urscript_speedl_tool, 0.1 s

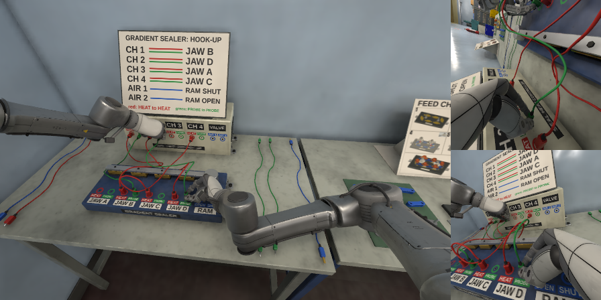R -120 514 362, -77 64 9, 10 -1 99, 0, tips 17 40 133, 17 61 135, 7 48 68, -11 46 60. L -278 480 627, -7 76 64, -98 -17 10, 0, tips 17 -38 133, 18 -60 135, 7 -48 67, -11 -47 60. Base. Head 0 41. Camera 584, 0 66 75, 100 0 0

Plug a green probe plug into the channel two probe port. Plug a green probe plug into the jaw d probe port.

speedl(in_tool([-0.015, 0.000, 0.013, -0.15, 0.01, 0.10]), a=5) # right
rq_move(255) # right
set_thumb([0.000, 0.000, 0.000]) # right
set_index([0.000, 0.000, 0.000]) # right
set_middle([0.000, 0.000, 0.000]) # right
set_ring([0.000, 0.000, 0.000]) # right
speedl(in_tool([-0.014, 0.001, 0.016, -0.19, -0.03, 0.15]), a=5) # left
rq_move(255) # left
set_thumb([0.000, -0.032, -0.021]) # left
set_index([0.012, 0.031, -0.020]) # left
set_middle([0.000, 0.000, 0.000]) # left
set_ring([0.000, 0.000, 0.000]) # left
set_base([0.000, 0.000, 0.00])
set_head([0.00, 0.00])
